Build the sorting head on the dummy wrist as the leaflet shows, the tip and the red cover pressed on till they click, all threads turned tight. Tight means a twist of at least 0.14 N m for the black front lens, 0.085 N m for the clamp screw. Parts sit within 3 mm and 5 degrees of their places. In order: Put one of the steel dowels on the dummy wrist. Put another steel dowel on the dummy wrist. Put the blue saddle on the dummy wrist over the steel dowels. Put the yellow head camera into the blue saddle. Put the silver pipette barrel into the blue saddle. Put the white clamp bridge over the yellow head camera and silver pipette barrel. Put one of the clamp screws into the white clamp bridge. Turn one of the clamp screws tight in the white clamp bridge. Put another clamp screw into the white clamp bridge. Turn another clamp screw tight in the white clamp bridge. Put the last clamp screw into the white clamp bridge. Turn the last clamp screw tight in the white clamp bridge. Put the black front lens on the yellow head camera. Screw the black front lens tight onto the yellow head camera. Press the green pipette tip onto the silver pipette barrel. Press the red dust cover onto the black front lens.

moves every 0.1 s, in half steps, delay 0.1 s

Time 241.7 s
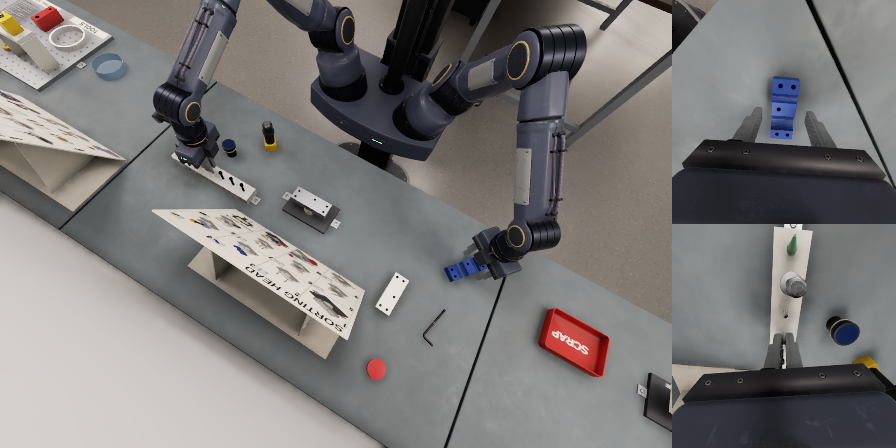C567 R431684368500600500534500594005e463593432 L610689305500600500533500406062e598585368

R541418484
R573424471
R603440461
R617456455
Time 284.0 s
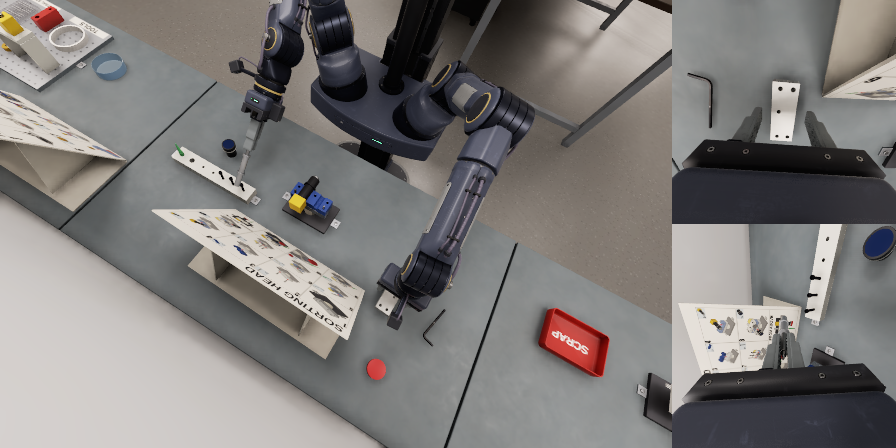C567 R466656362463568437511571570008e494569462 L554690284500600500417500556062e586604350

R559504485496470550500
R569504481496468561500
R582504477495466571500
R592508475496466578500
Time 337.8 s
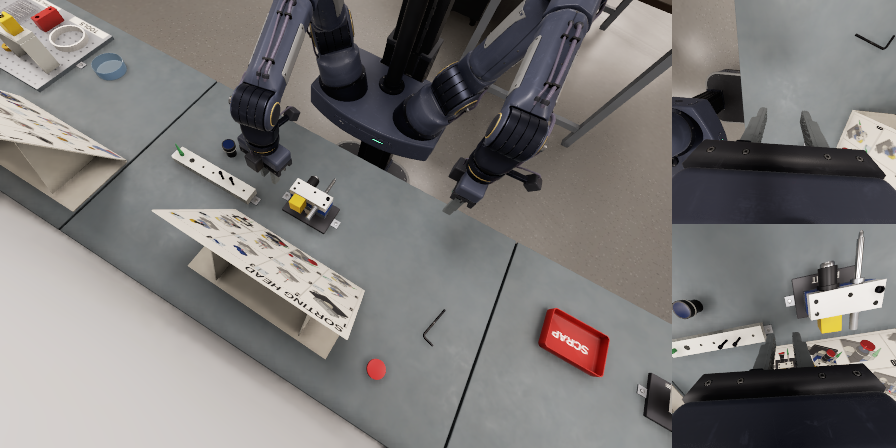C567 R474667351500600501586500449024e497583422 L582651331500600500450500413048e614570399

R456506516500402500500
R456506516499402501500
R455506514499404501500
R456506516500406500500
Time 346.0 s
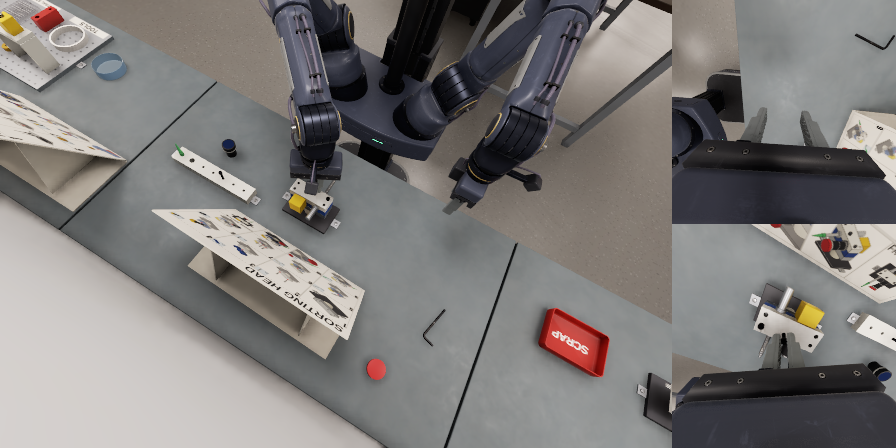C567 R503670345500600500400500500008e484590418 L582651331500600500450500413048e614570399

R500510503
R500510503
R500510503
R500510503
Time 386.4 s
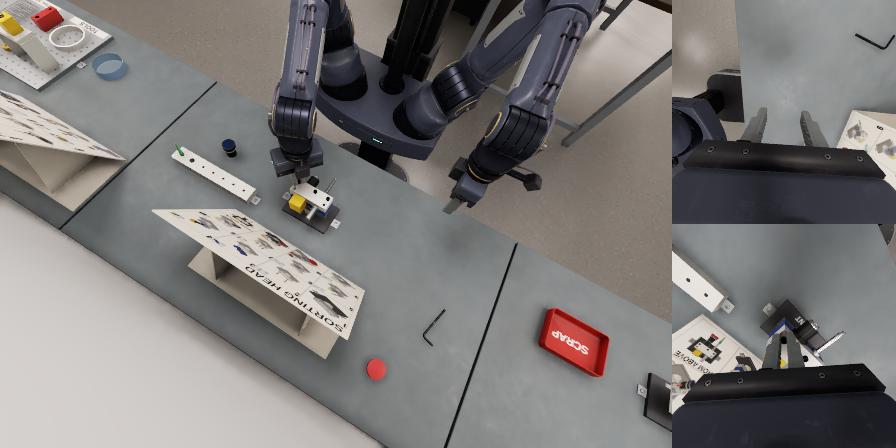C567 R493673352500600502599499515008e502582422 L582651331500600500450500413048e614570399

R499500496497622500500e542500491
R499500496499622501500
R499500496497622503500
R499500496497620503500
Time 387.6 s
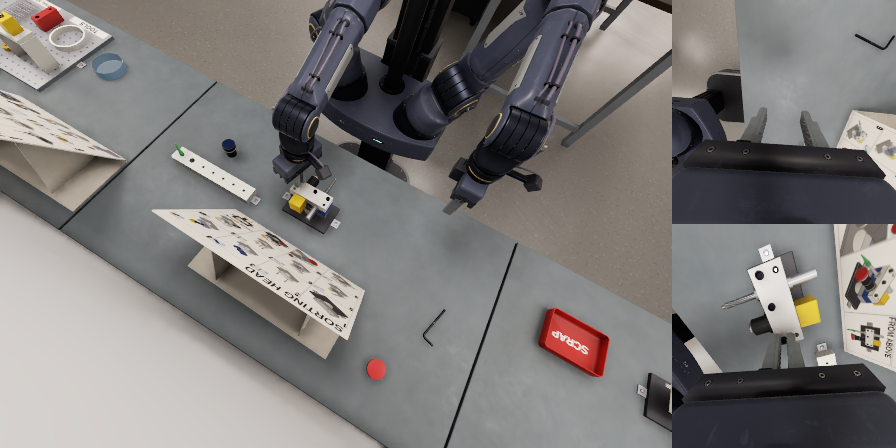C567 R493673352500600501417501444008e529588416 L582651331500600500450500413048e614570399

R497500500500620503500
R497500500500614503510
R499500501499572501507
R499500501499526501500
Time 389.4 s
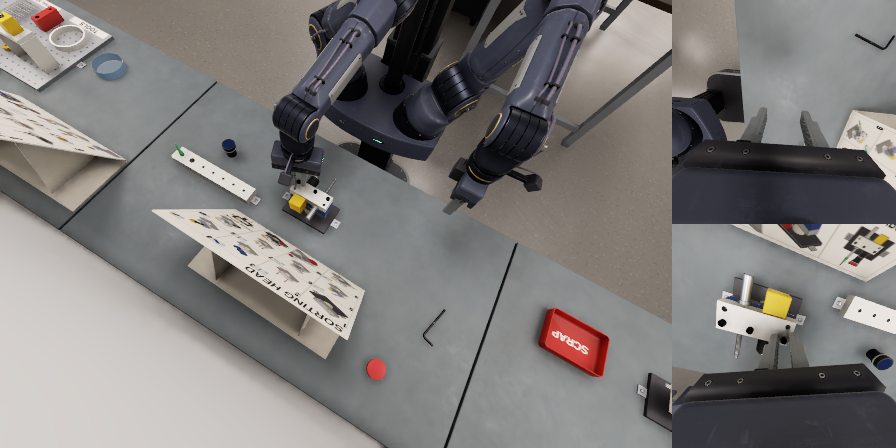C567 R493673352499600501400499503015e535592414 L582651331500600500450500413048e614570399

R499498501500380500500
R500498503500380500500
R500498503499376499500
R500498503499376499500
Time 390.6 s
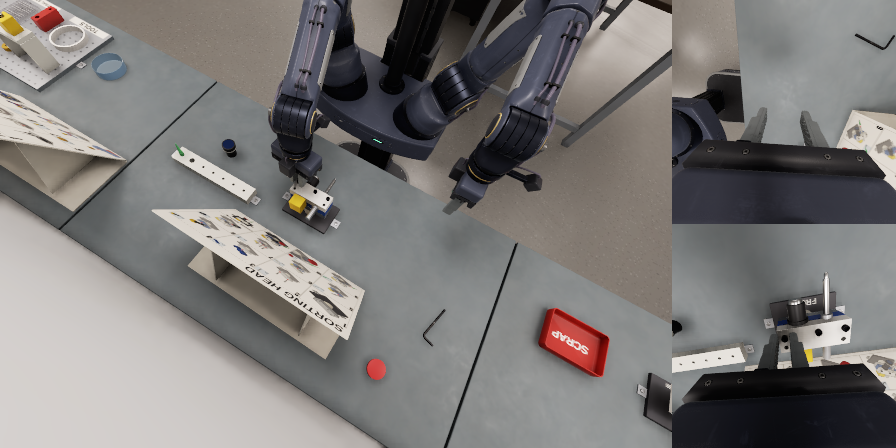C567 R492673352501600500593500463015e505581422 L582651331500600500450500413048e614570399

R500498503500378500500
R500500503500380500500
R500498503500380500500
R500498503499382499500
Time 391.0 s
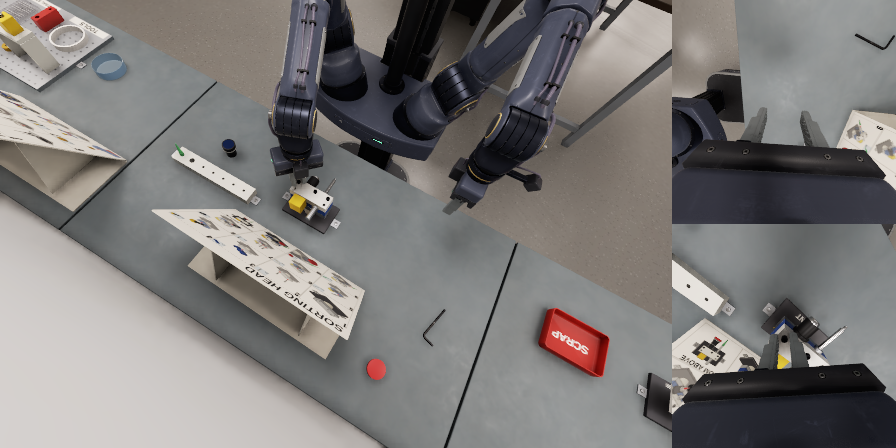C567 R492673352500600501587499549015e498582423 L582651331500600500450500413048e614570399

R500498503499378499500
R499500504500378500500e470506502
R500500503500380500500
R500498503500380500500
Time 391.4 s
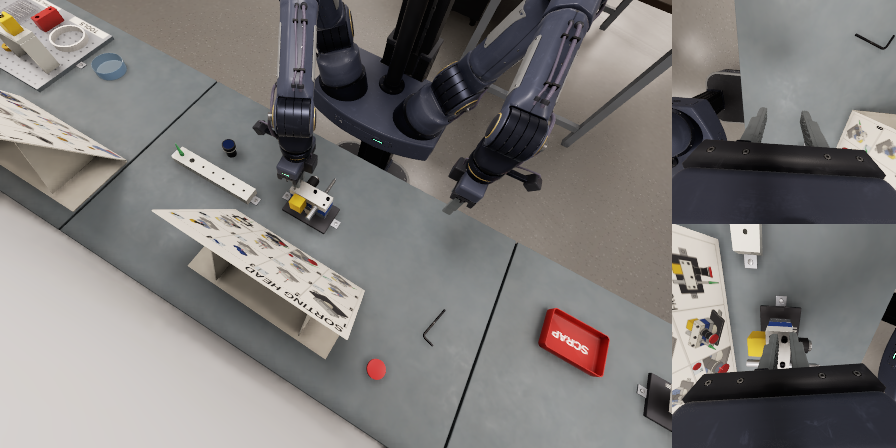C567 R492673352500600501515499599015e491583424 L582651331500600500450500413048e614570399

R499498501499380499500
R499498501499380499500
R500500503500380500500
R500500503500378500500
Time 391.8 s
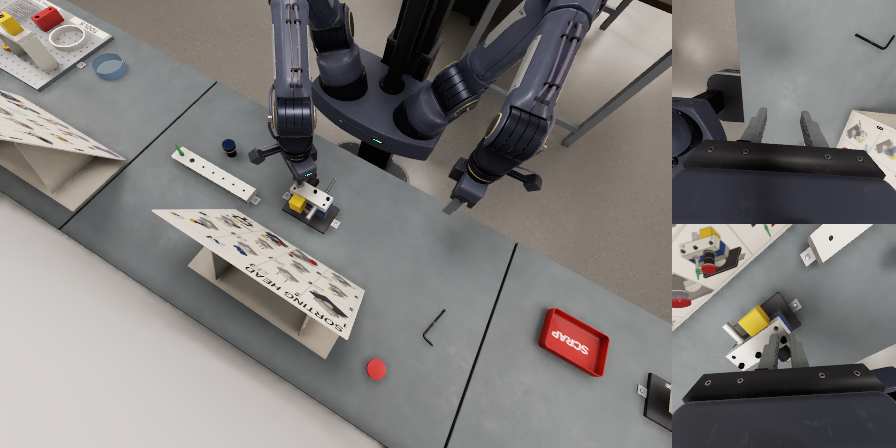C567 R492673352500600501441499581015e485584424 L582651331500600500450500413048e614570399

R500500503499386499485e477510500
R500498503499428499500
R500498503500476500500
R500498503500496500500
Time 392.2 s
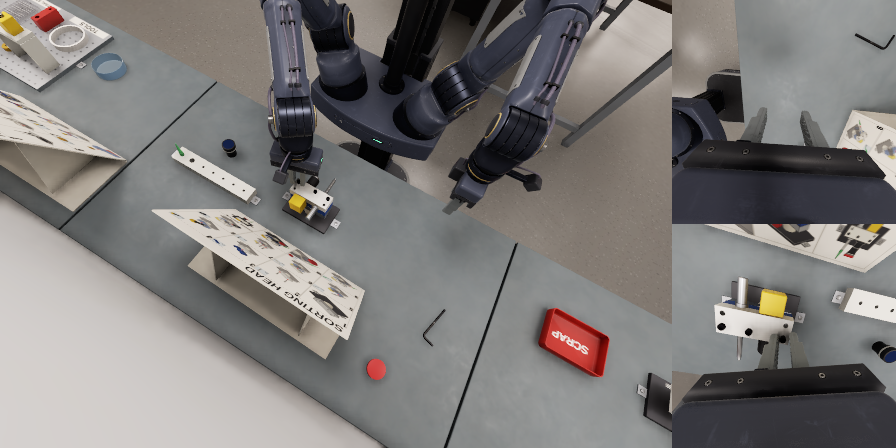C567 R493673352500600500402500517008e481586424 L582651331500600500450500413048e614570399

hold
hold
hold
hold
R497498503500552500500
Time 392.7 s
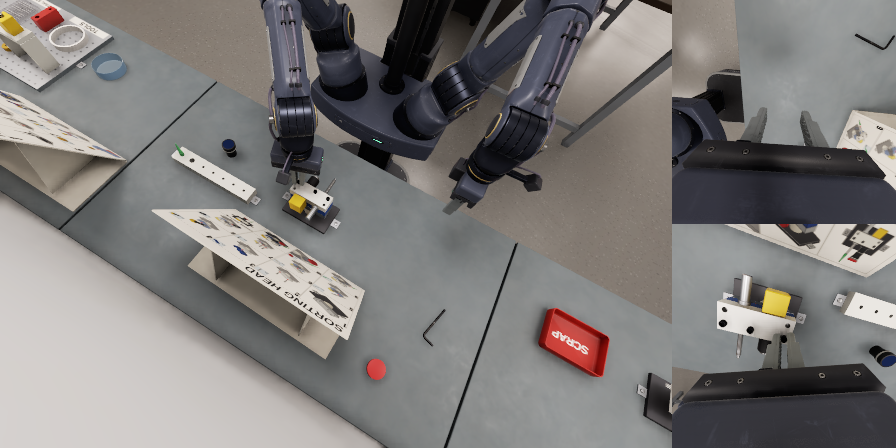C567 R493673352500600500401500517008e480586424 L582651331500600500450500413048e614570399

R497498503500602500500
R497498503501620501500
R497498503501624501500
R497498503501622501500
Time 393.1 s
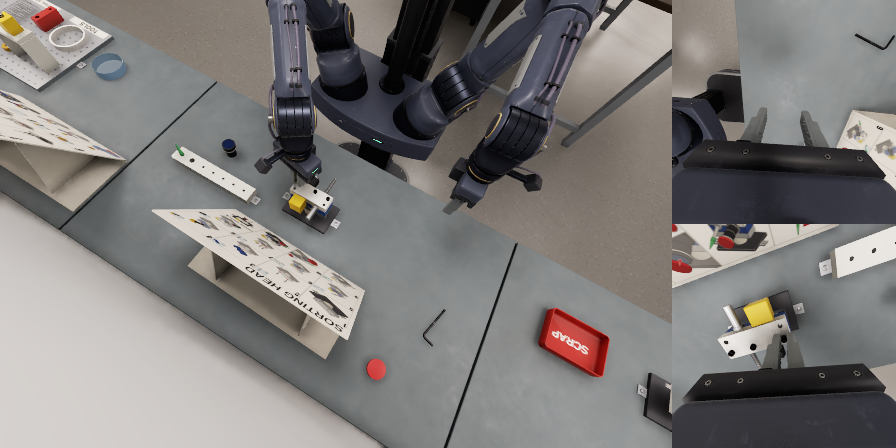C567 R493673352501600501443500582008e485584424 L582651331500600500450500413048e614570399

R497498503500624503500
R497498503500622503500
R497498503501624501500e540492494
R497498503501622501500
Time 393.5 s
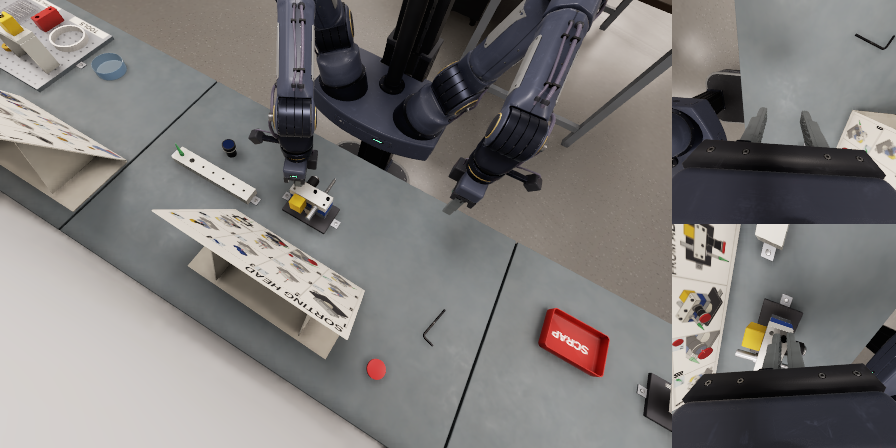C567 R493673352501600501529499596008e492582424 L582651331500600500450500413048e614570399

R497498503501622501500
R497498503500624500500
R497498503500624500500
R497498503501620501500
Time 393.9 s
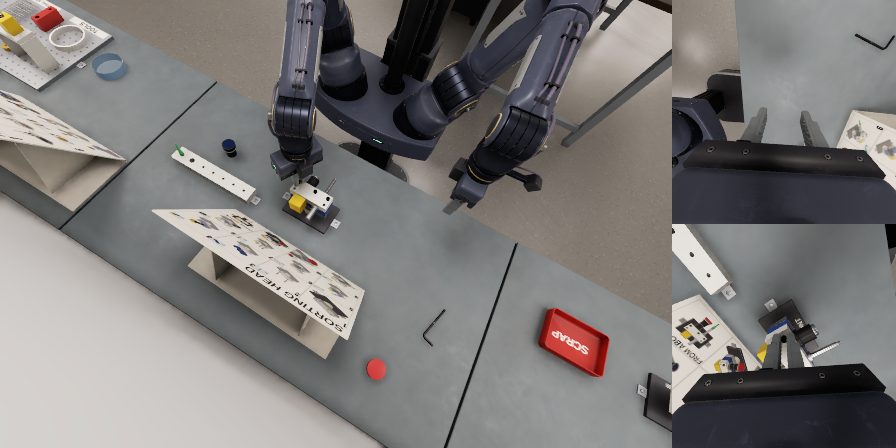C567 R493673352501600501593499537008e499581423 L582651331500600500450500413048e614570399

R497498503501622501500e547500490
R497498503501622501500
R499498501500624503500
R497498503500622503500
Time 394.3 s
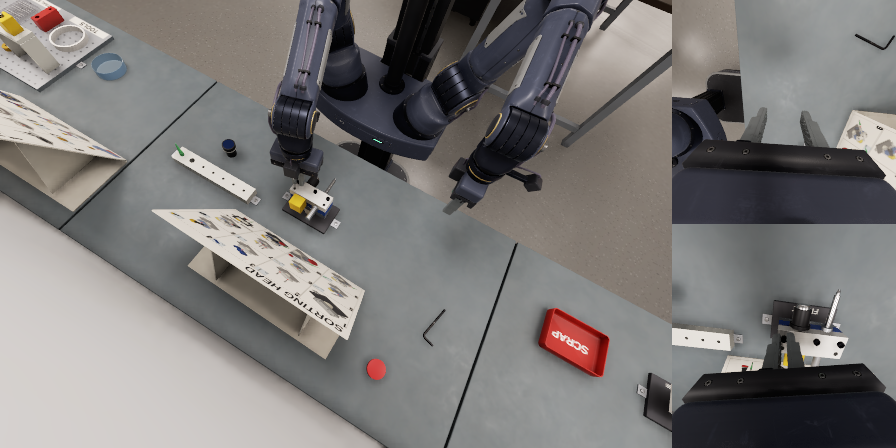C567 R493673352501600501591499459008e506581422 L582651331500600500450500413048e614570399

R497498503500620500500
R497498503500622500500
R497500503501620501500
R497500503500622503500e551516485
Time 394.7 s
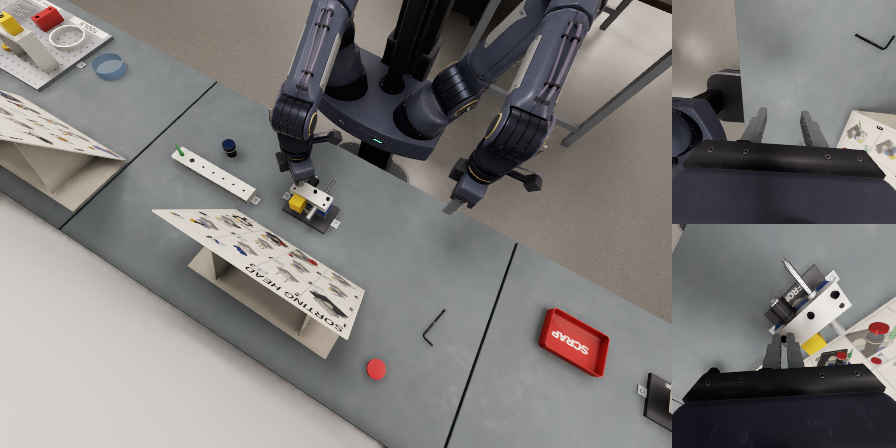C567 R493673352501600501514500401008e517583420 L582651331500600500450500413048e614570399

R497500503500620503500
R497500503499624501500
R497500503500624500500
R497500503501622501500
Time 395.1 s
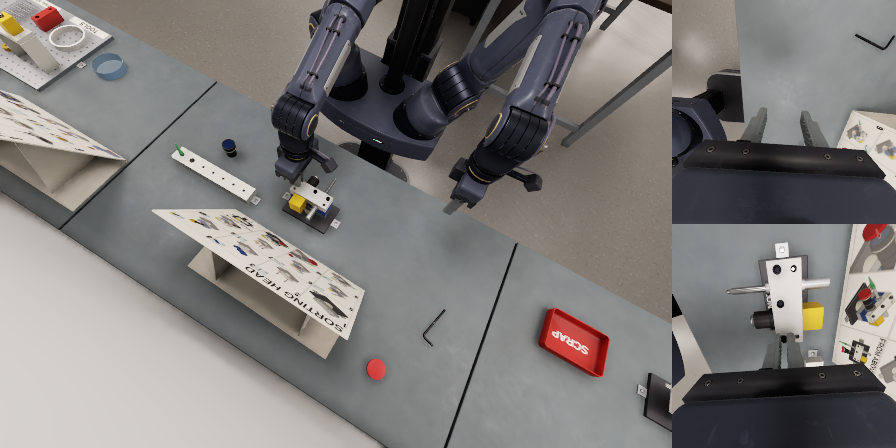C567 R493673352501600500432500427008e526586417 L582651331500600500450500413048e614570399

R497500503501622501500e547530481
R497500503500620503500
R497500503500612503510
R497498503500574500508
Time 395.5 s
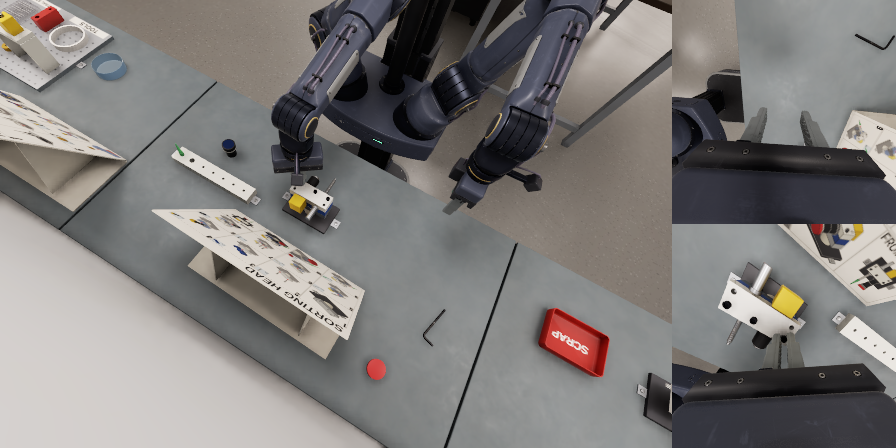C567 R493673352500600500400500496008e533590415 L582651331500600500450500413048e614570399

hold
hold
R497498503500500503500
hold
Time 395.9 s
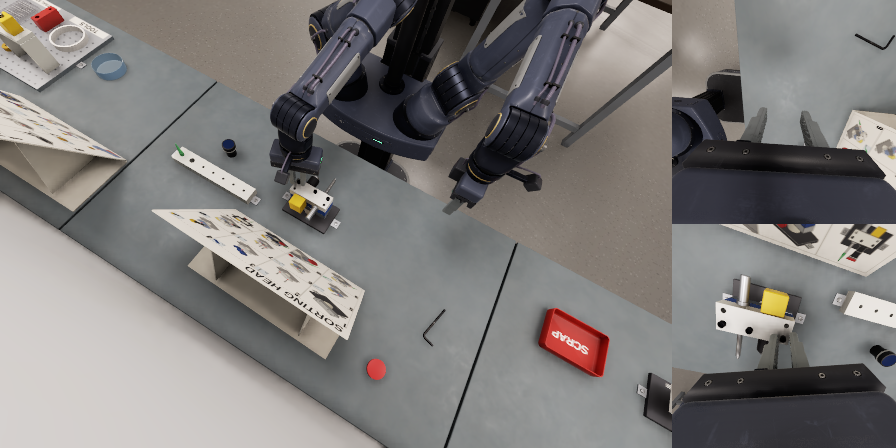C567 R492673352500600500402500518016e536593414 L582651331500600500450500413048e614570399

R501500501
hold
hold
hold
R500498503500450500500
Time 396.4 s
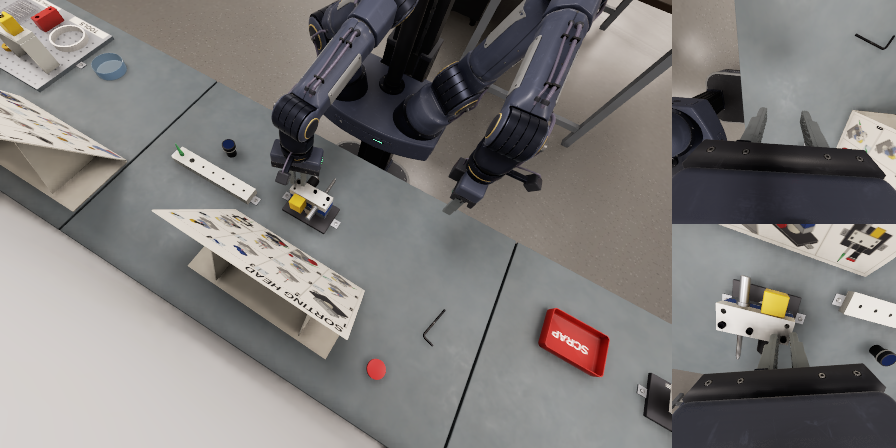C567 R492673352499600501402499518016e536593414 L582651331500600500450500413048e614570399

R500498503499400499500
R500498503500378497500e460474512
R497500503500376500500
R499498501500378500500
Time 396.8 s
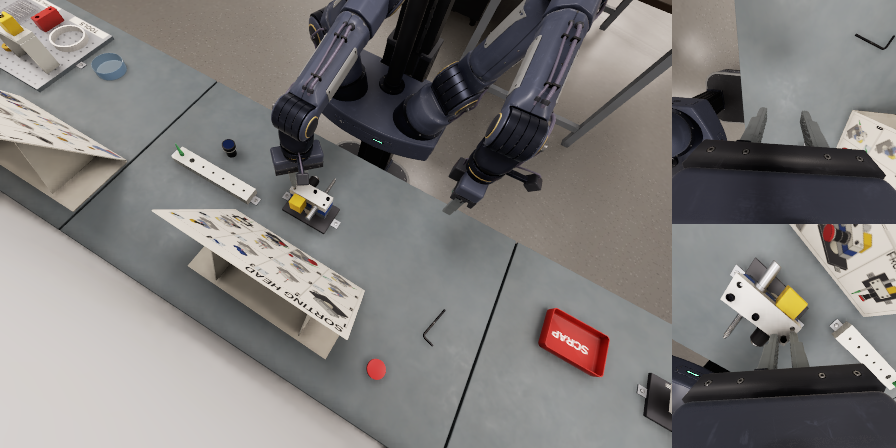C567 R493673352500600500408500461016e531589416 L582651331500600500450500413048e614570399

R500498503500380500500
R500498503499380499500
R500498503499380499500e460486512
R500498503500382500500
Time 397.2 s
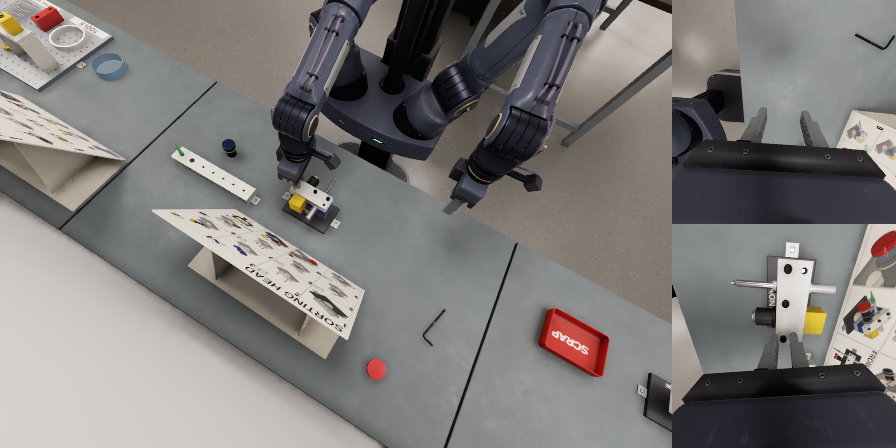C567 R493673352500600500485500401016e519584419 L582651331500600500450500413048e614570399

R500498503500380500500
R497498503500378500500
R497498503500380500500
R500500503500378500500
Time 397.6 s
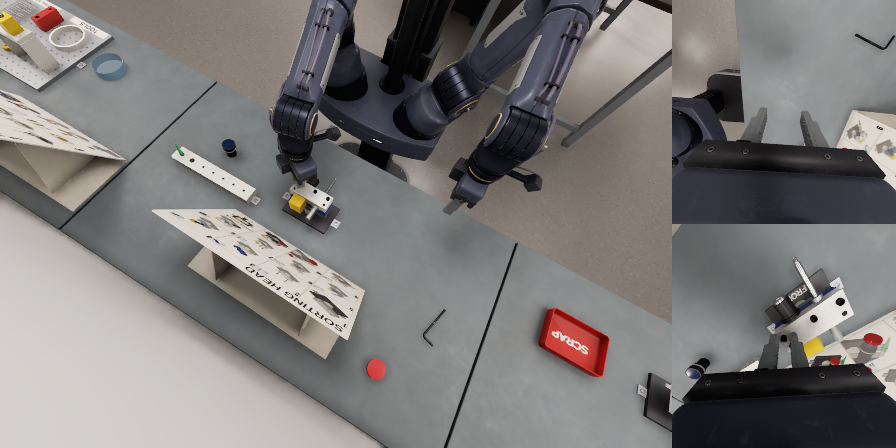C567 R492673352500600501568501426016e510582421 L582651331500600500450500413048e614570399

R500498503499380499500e463498506
R500498503499380499500
R500498503500378500500
R500500503500378500500
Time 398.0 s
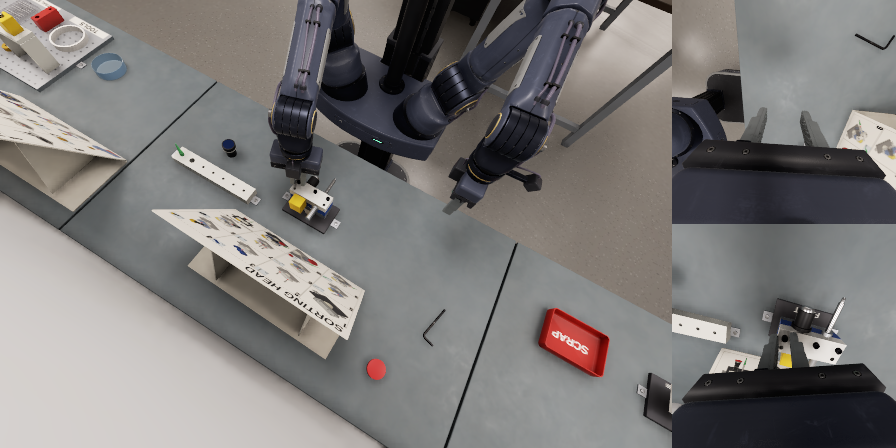C567 R493673352500600500600500506016e502581423 L582651331500600500450500413048e614570399

R500498503500376500500
R500498503500380500500
R500500503500378500500
R499500501500380500500e470506502
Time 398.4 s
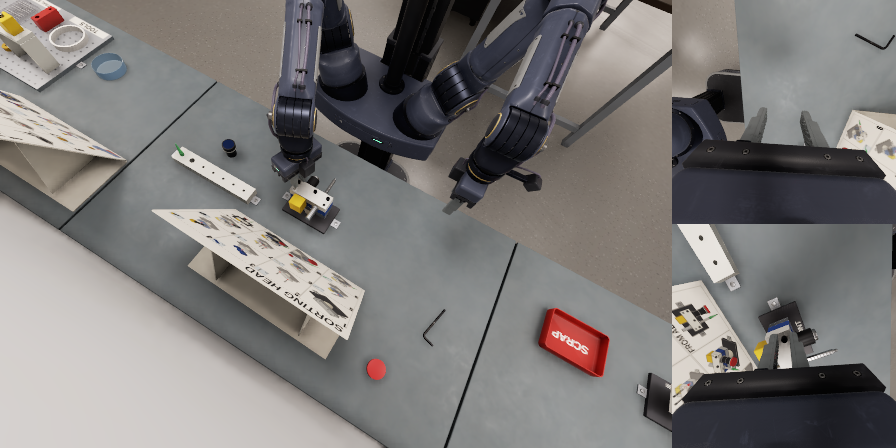C567 R493673352500600501557499582016e494582423 L582651331500600500450500413048e614570399

R500498503500380500500
R500498503499378499500
R500500503499378499500
R499500501500380500500
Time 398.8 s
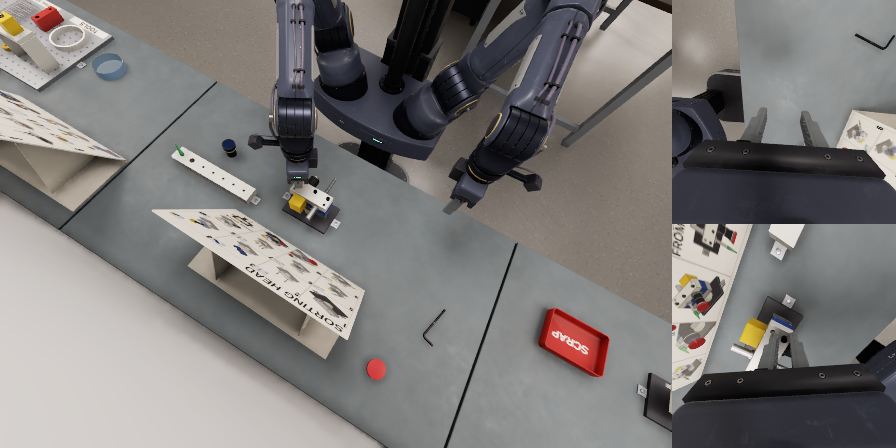C567 R492673352500600501471499596016e487584424 L582651331500600500450500413048e614570399

R500498503500380500500
R500498503500380500500e475512500
R500498503499386499484
R500498503499430499500
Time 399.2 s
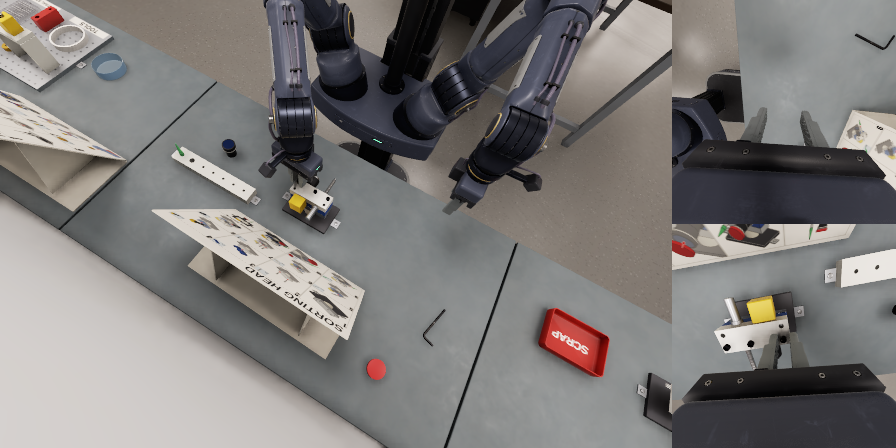C567 R493673352500600501408499538016e481586424 L582651331500600500450500413048e614570399

R500500503500472500500
hold
hold
hold
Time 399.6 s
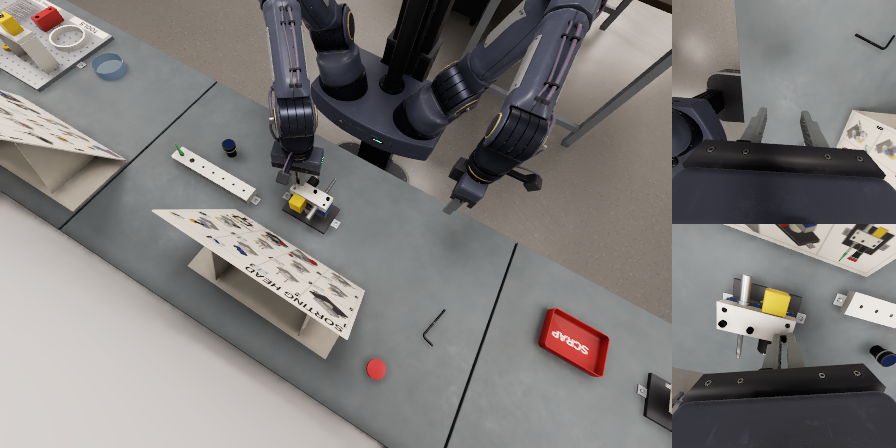C567 R493673352500600501401500517008e480587424 L582651331500600500450500413048e614570399

hold
hold
R499500501500550500500
R499500501500600500500
R499500501500622500500
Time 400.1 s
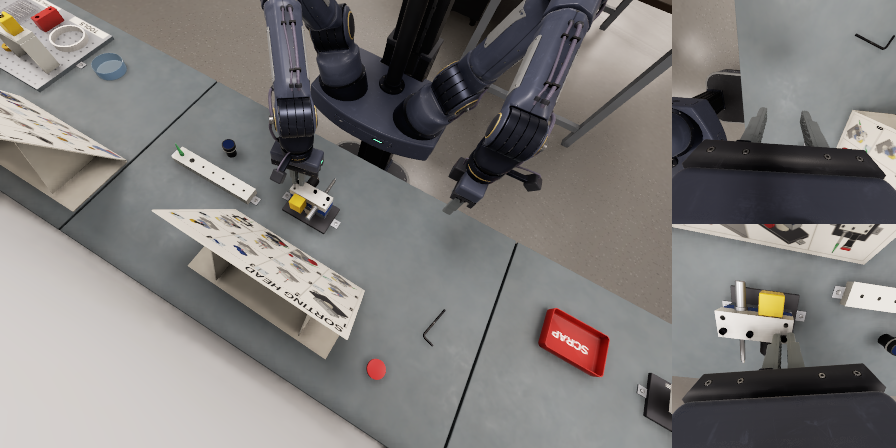C567 R493673352500600501408500540008e481586424 L582651331500600500450500413048e614570399

R497500503499622501500
R497500503500620503500e538488495
R497500503501622501500
R497500503501622501500
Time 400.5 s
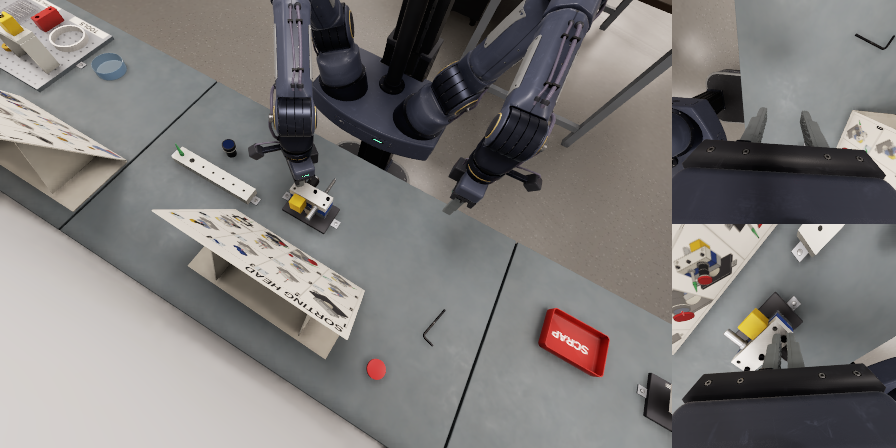C567 R493673352500600501485499599008e489583424 L582651331500600500450500413048e614570399

R499500501501622501500
R499500501501622501500
R497500503499622501500
R497500503499622501500e541494495
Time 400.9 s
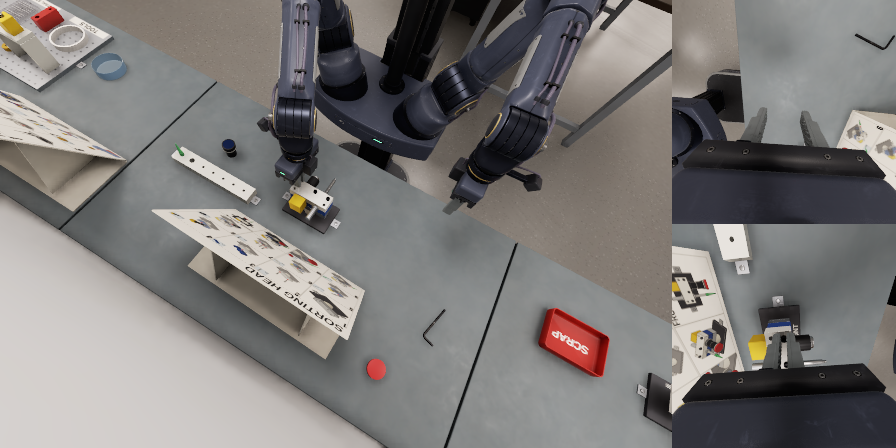C567 R493673352500600501560499580008e494582423 L582651331500600500450500413048e614570399

R497500503501620501500
R499500501501622501500
R499500501500622500500
R499500501500622500500
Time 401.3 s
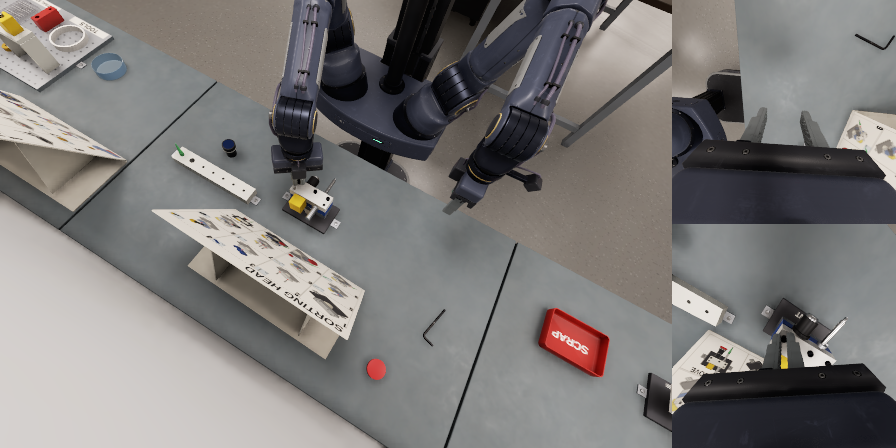C567 R493673352501600501600500492008e504581422 L582651331500600500450500413048e614570399

R499500501500622500500
R499500501500622503500e548506488
R499500501500622503500
R499500501500624500500
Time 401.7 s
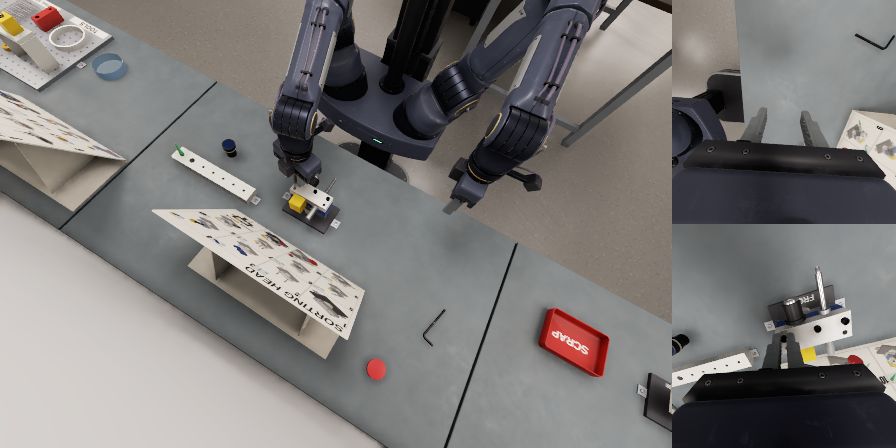C567 R493673352500600501555501417008e513582420 L582651331500600500450500413048e614570399

R499500501500620500500
R499500501500622500500e548514486
R499500501500620503500
R499500501500622503500
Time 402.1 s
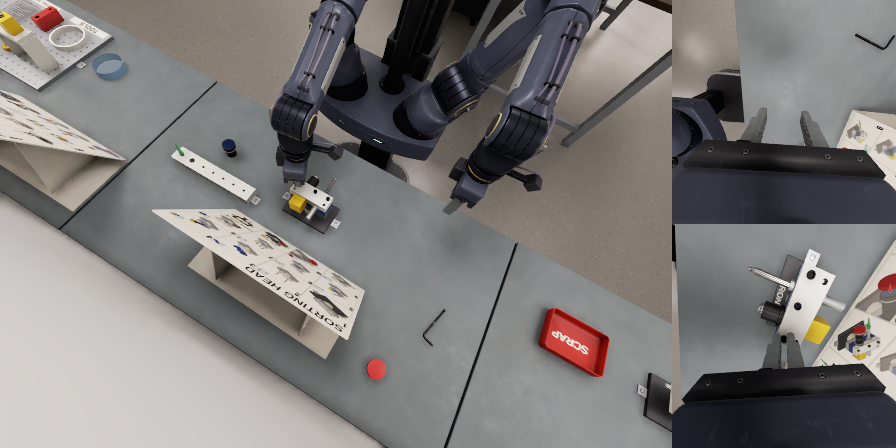C567 R493673352501600501470501405008e522585418 L582651331500600500450500413048e614570399

R499500501500620503500
R499500501499622501500
R497500500499622501500
R497500500500620500500e542530483
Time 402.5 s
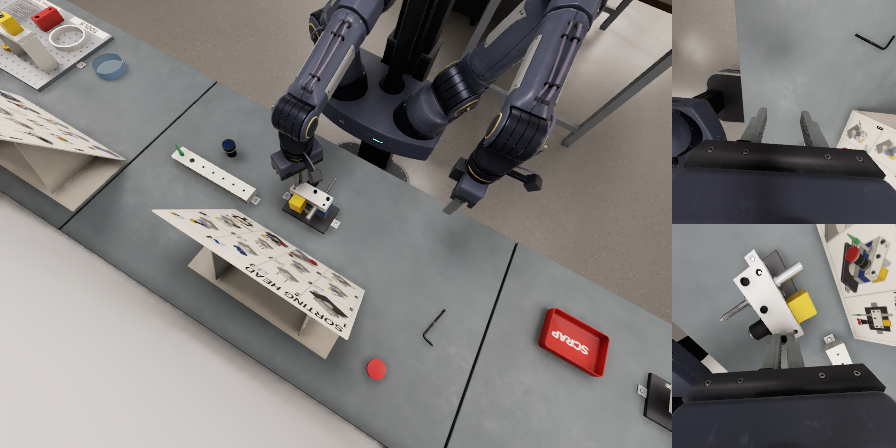C567 R493673352500600501407501463008e531589415 L582651331500600500450500413048e614570399

R497500500500614500510
R497498500500570503508
R497498500500526503500
R500500503
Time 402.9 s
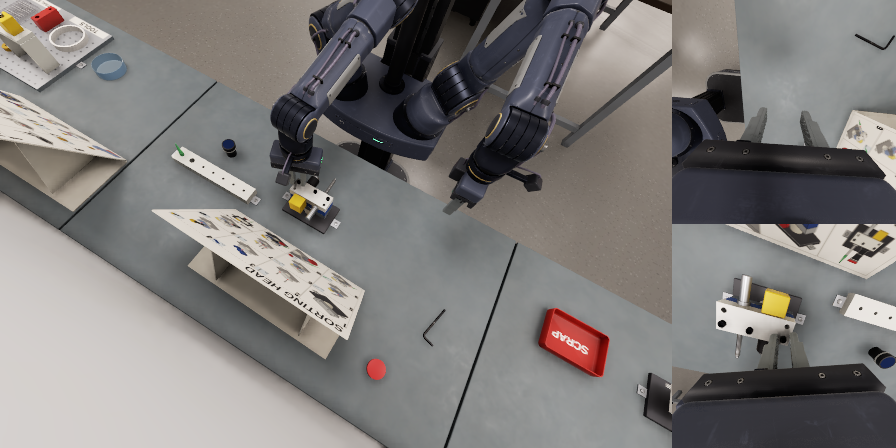C567 R492673352500600501402500517018e536593413 L582651331500600500450500413048e614570399

hold
hold
hold
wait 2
R500500503499452499500
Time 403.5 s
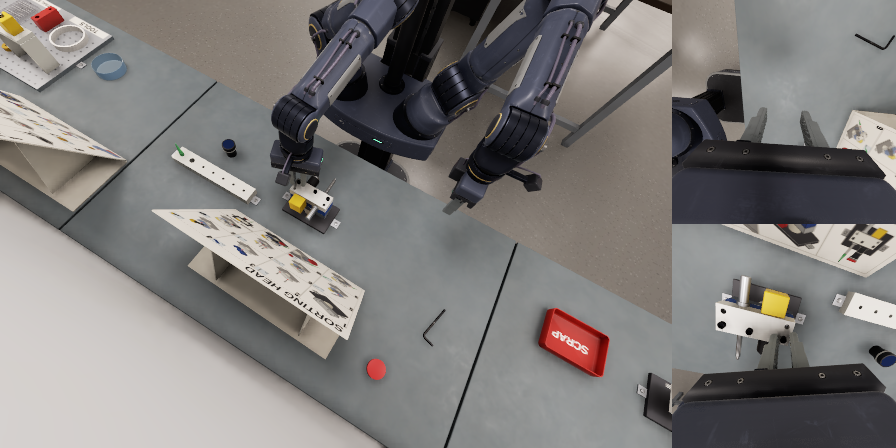C567 R492673352500600501401500517016e536593413 L582651331500600500450500413048e614570399

R500500503499402499500
R499498504499382499500
R500498503500376500500
R500498503500378500500e463482512
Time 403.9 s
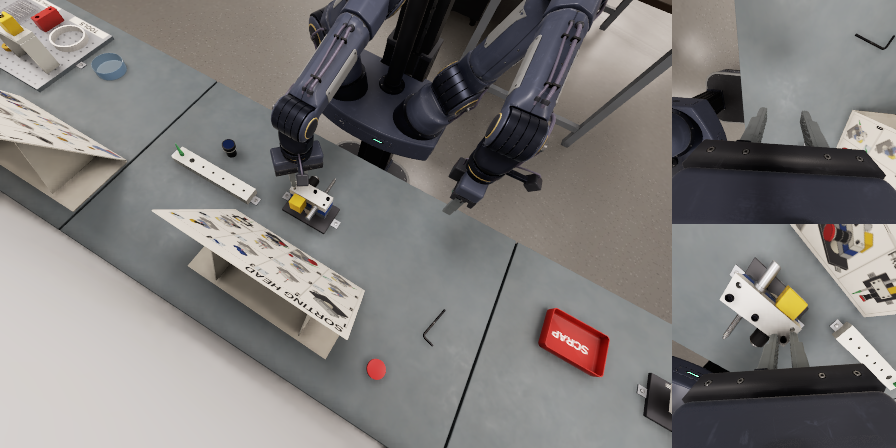C567 R493673352500600500413501451016e528587416 L582651331500600500450500413048e614570399

R499498501500378500500
R499498501499378499500
R500498503499376499500
R499498504500380500500
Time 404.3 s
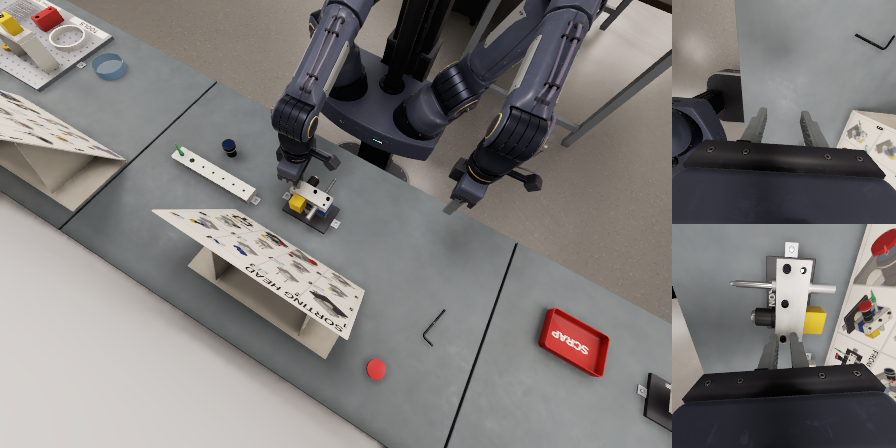C567 R493673352500600501474501404016e522585418 L582651331500600500450500413048e614570399

R500498503500378500500
R500498503500378500500e462494507
R500498503500380500500
R500500503500378500500
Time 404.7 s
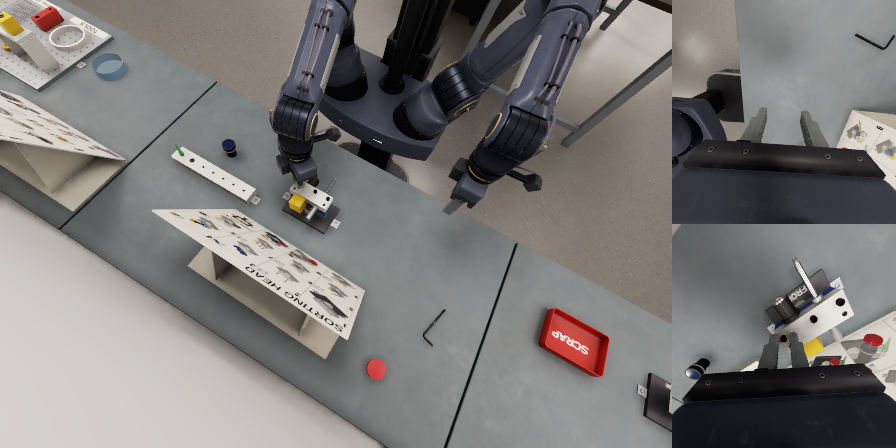C567 R493673352500600501567501426016e511582421 L582651331500600500450500413048e614570399

R499498501499378499500
R499500504499380499500
R499498504500380500500e466500503
R500498503500378500500
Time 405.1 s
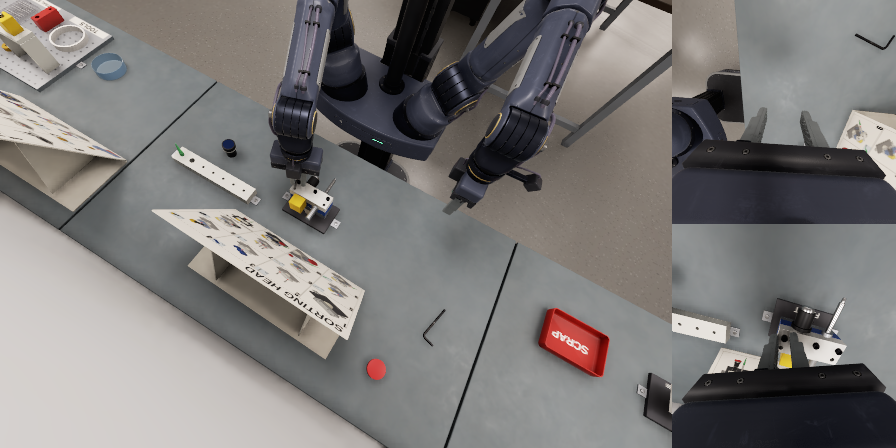C567 R492673352500600500600500507016e502581423 L582651331500600500450500413048e614570399

R500498500500380500500
R499500501500378500500
R500500503500380500500
R500498503500380500500
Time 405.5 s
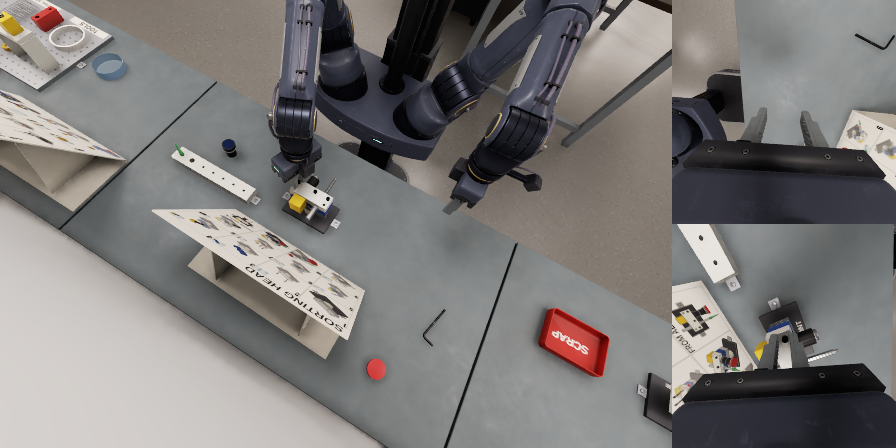C567 R492673352500600501557500582016e494582423 L582651331500600500450500413048e614570399

R500498503500378500500e470506502
R500498503499378499500
R500500503499380499500
R499500504500380500500
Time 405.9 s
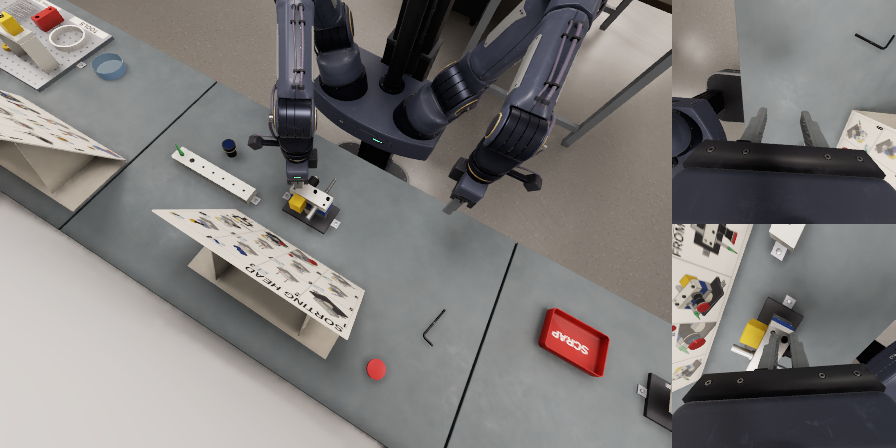C567 R493673352500600500472500596016e487584424 L582651331500600500450500413048e614570399

R500498503500378500500
R501498501500378500500
R499498501499386499484e477512500
R499500501499428499500
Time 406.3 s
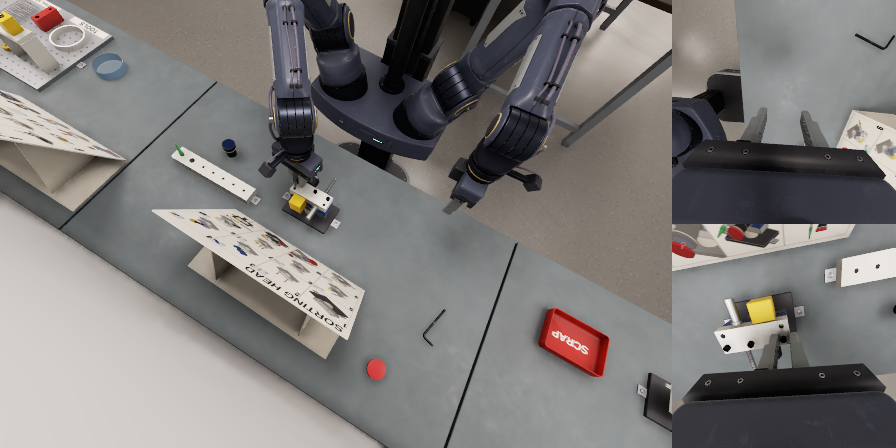C567 R493673352500600501412499548016e482586424 L582651331500600500450500413048e614570399

R500498503500474500500
hold
hold
hold
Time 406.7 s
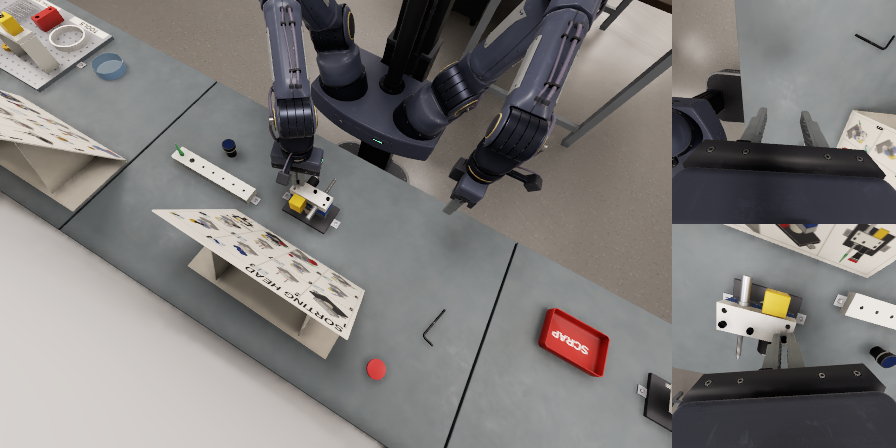C567 R493673352500600500401500517008e480587424 L582651331500600500450500413048e614570399

R499498504500550500500
R499500504500598500500
R499500504500618500500
R499498504501618501500
